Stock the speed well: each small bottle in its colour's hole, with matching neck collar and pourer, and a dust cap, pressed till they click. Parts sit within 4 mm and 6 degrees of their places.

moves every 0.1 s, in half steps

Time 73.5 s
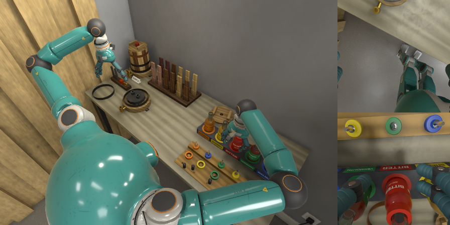C548 R563697372499600501428499569055t500463645i512536647m488536646e573638297 L424644443501600500595500469126t500575645i512426647m488426647e357615424

R442562436
R445564436e504516455
R447566440500500500500
R454562449
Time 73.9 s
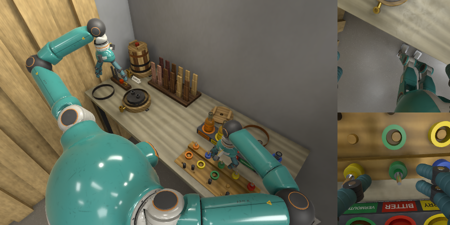C548 R551711358500600500428500569055t500463645i512536647m488536646e574642287 L424644443501600500595500469126t500575645i512426647m488426647e357615424

R464554462
R476542475
R488530487
R496514495
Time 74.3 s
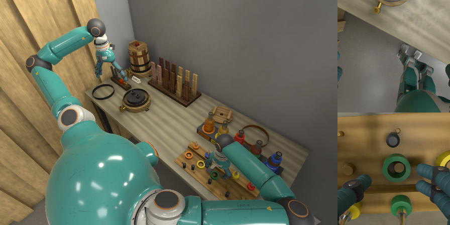C548 R545720352500600500428500569055t500463645i512536647m488536646e574647284 L424644443501600500595500469126t500575645i512426647m488426647e357615424

R500504500
hold
hold
R500510500t500504500i500496500m500496500
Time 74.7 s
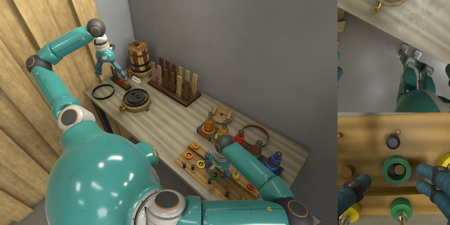C548 R545721352500600500428499569055t500463645i512536647m488536646e574647284 L424644443501600500595500469126t500575645i512426647m488426647e357615424

R498520501499500498500t500505500i500495500m500495500
R498524501t500505500i500495500
R500524500t500505500i500495500m500495500
R502518499t500505500i500494500m500495500
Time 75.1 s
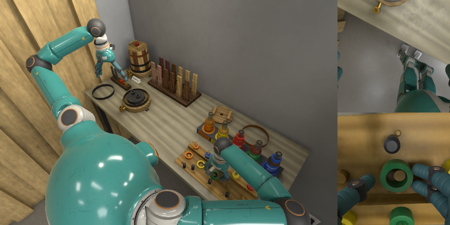C548 R545726352500600500428500569044t500469646i512530647m488530646e574650285 L424644443500600500595500469126t500575645i512426647m488426647e357615424

R500512500t500505500
Rt500505500i500494500m500495500
Rt500505500i500500499m500495500
R502502499t500505500i500501500
